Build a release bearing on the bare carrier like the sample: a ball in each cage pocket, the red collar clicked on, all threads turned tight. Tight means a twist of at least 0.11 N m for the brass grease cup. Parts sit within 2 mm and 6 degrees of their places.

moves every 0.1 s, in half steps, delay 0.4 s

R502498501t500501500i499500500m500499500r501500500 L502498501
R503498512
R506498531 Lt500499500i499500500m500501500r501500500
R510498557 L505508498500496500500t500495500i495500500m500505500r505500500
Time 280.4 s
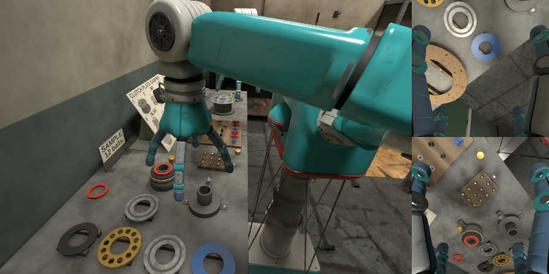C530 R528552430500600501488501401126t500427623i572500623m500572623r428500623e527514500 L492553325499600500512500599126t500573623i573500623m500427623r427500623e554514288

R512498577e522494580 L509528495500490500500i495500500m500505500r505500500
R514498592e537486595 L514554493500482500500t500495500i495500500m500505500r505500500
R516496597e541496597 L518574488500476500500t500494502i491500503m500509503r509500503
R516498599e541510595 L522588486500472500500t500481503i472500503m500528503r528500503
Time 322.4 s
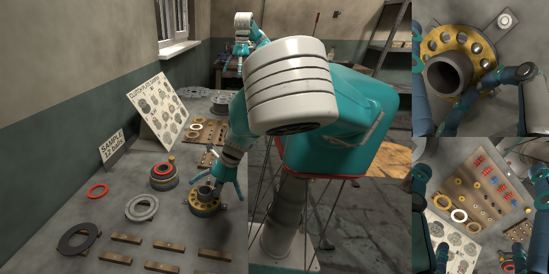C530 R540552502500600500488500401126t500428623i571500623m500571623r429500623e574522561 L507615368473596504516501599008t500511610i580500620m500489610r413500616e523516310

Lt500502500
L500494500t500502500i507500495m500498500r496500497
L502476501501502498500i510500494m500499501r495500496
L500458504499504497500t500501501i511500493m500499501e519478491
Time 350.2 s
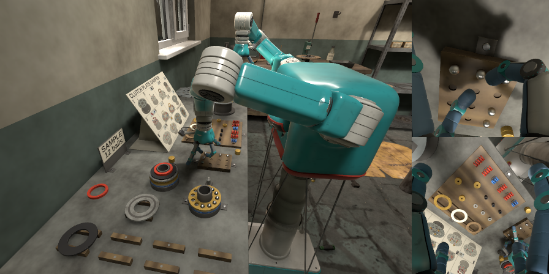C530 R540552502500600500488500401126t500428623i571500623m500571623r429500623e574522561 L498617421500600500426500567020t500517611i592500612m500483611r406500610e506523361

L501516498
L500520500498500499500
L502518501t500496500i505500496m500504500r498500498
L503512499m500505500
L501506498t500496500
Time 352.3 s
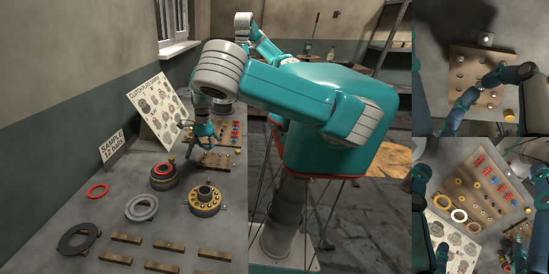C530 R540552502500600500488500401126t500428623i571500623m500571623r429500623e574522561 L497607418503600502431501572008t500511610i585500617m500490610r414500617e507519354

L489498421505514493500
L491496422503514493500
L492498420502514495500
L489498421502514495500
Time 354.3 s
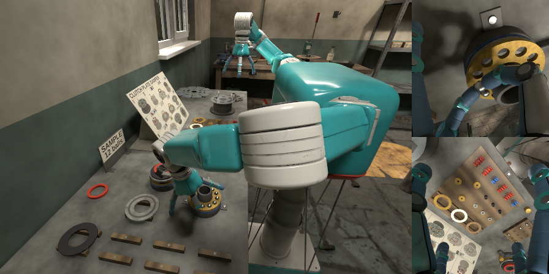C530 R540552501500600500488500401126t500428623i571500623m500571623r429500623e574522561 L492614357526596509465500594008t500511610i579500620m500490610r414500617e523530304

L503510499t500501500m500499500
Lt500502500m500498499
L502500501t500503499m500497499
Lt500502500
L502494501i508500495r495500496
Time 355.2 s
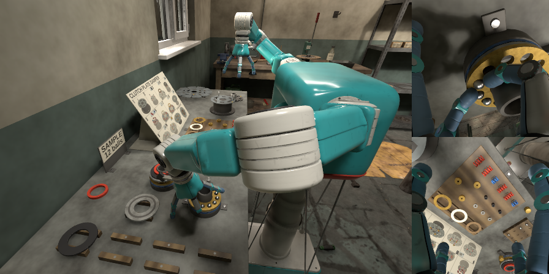C530 R540552502500600500488500401126t500428623i571500623m500571623r429500623e574522561 L493618357526596509465500594014t500514610i579500620m500487610r414500617e522531304

L506450566496504509500i505500496m500498500
L508478591496504509500r496500497
L508494602496504509500r497500497
L509498604496506509500i502500498r497500497
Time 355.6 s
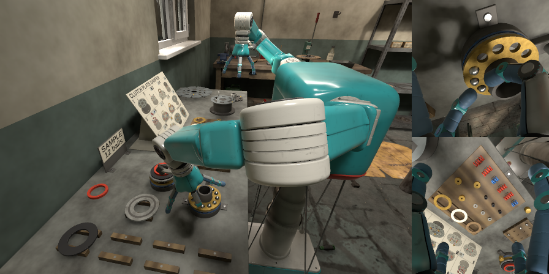C530 R539552501500600500488500401126t500428623i571500623m500571623r429500623e574522561 L493612358525596509465500594016t500515611i590500613m500485611r411500615e523527304

L509498603498506510500r497500497e460490581
L508498602498504510500r494500495e465490585
L508502602498504510500e468494593
L508510602498504510500r497500497
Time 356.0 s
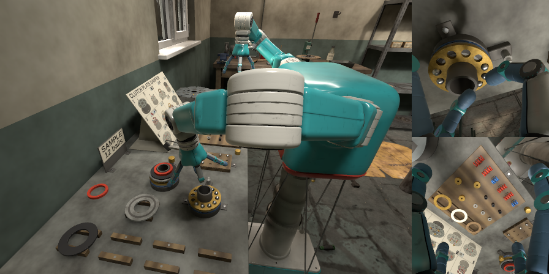C530 R539552501500600500488500401126t500428623i571500623m500571623r429500623e574522561 L494604376518598505469501595020t500516611i594500610m500483611r408500612e517523314

L509522598498504510500r498500498
L509534594498504510500
L507538588498504510500r497500497
L508538582498504510500
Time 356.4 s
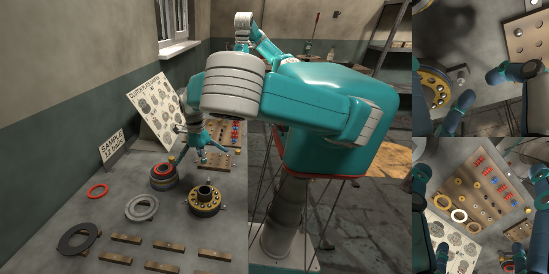C530 R540552502500600500488500401126t500428623i571500623m500571623r429500623e574522561 L496604398511599502472501596020t500517611i595500610m500483611r405500610e510521333

L508534562499504508500
L505528539r498500498
L502514516501500503500
L501502503
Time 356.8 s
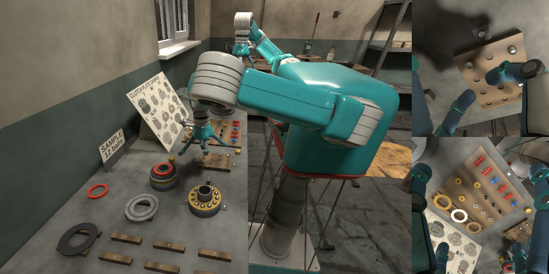C530 R539552502500600500488500401126t500428623i571500623m500571623r429500623e574522561 L498611419504600500475501597020t500517611i595500610m500483611r406500610e505525354

L502498501
hold
hold
L503506499502502501500
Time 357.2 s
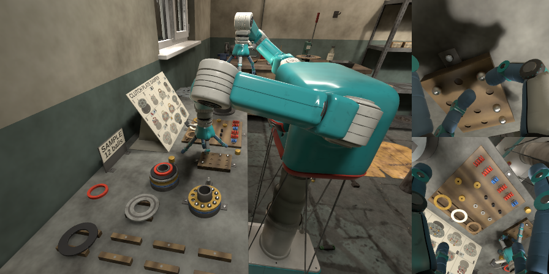C530 R540552502500600500488500401126t500428623i571500623m500571623r429500623e574522561 L499617428501600499477501597020t500517611i595500610m500483611r406500610e505529365

L504514500
L506518501
L504518500t500496500i501500499m500504500
L503512499t500495500m500505500
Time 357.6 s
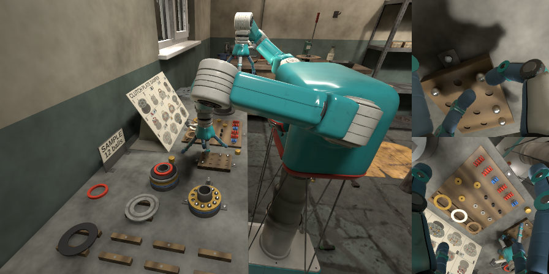C530 R539552502500600500488500401126t500428623i571500623m500571623r429500623e574522561 L499618429500600500477500597020t500517611i595500610m500483611r406500611e505529365

L500504500t500495500
L500500500t500496500m500505500
Lt500496500m500505500
Lt500500499m500501500
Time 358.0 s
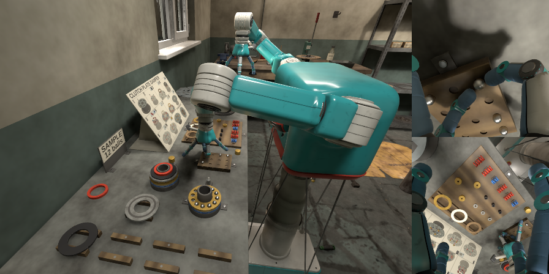C530 R540552502500600500488500401126t500428623i571500623m500571623r429500623e574522561 L500622429500600500478500597017t500515611i595500610m500485611r406500611e505532366

Lt500499498i500500499m500503497r499500499
L503496499t500498497i497500502m500504496r502500502
L503488499t500497498i496500504m500505497r504500503
L501474494i496500503m500504498r504500503
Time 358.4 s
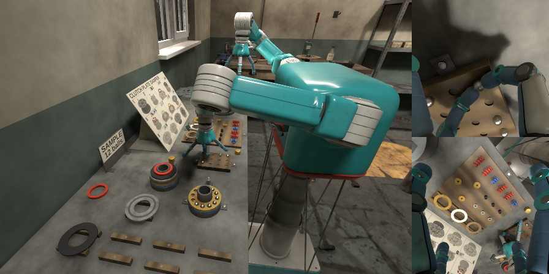C530 R540552502500600500488500401126t500428623i571500623m500571623r429500623e574522561 L500622429500600500478500597009t500511611i595500610m500488611r406500611e505532366

L499464487500502500500t500498500m500502500
L495458467501506498500r503500502e504470462
L493456447501510494500i499500500m500502499e503472443
L492458433501510492500m500503498e505476430
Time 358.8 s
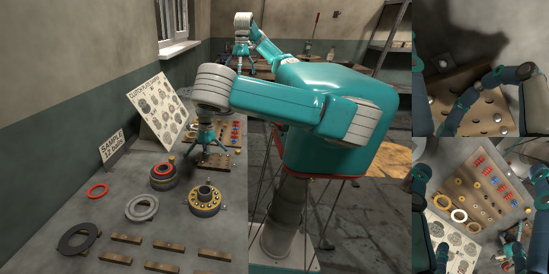C530 R539552502500600500488500401126t500428623i571500623m500571623r429500623e574522561 L500622429500600500478500597008t500511610i590500614m500489610r408500613e505532366

L491462431501510492500i499500501
L491464431501512492500
L491464431500512491500
L491464431501510492500i501500499r501500501
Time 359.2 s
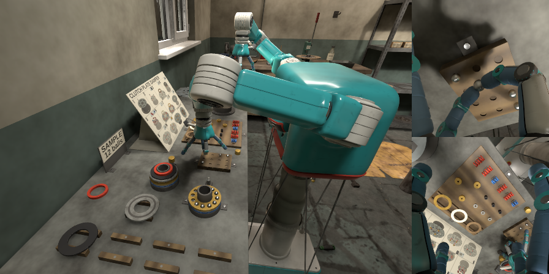C530 R540552502500600500488500401126t500428623i571500623m500571623r429500623e574522561 L498613420503600501483500598009t500511611i587500615m500489611r412500615e505526358

L492466429501510492500
L491474426500512491500
L489482425499512493500i499500500r499500499
L490492423499512493500
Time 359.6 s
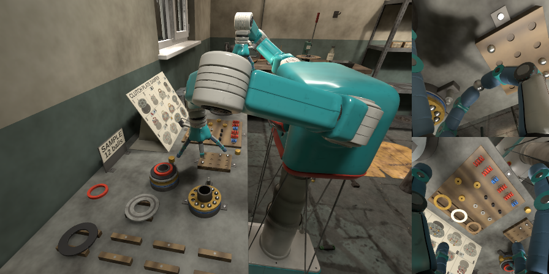C530 R539552501500600500488500401126t500428623i571500623m500571623r429500623e574522561 L496605405509600501491500600009t500511611i587500616m500489611r413500616e507522342

L488496423500512491500e523504449
L488498423500510491500r501500500e523504453
L490498423499510493500e522508455
L492506424499510493500e520512459
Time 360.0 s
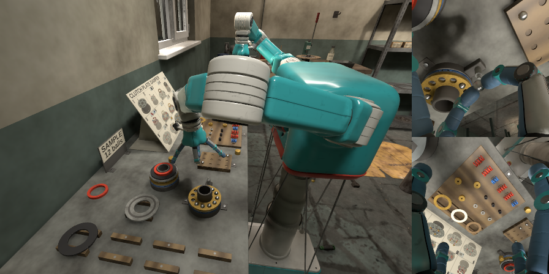C530 R540552502500600500488500401126t500428623i571500623m500571623r429500623e574522561 L493601391514599500498500600009t500511611i588500615m500489611r413500616e511522327

L492516429499512493500e516512468
L497538446499512493500
L501554468499510493500
L504554482499508493500
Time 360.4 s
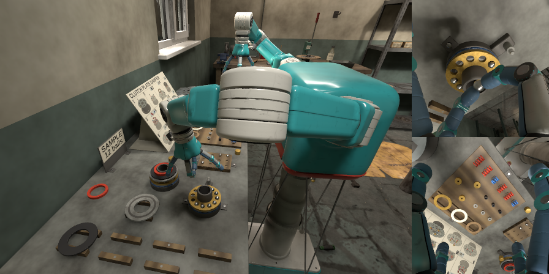C530 R539552502500600500488500401126t500428623i571500623m500571623r429500623e574522561 L490601372521598498508500600009t500511611i586500616m500489611r414500616e516523316

L503540493500506496500
L503520499
L503506499
hold
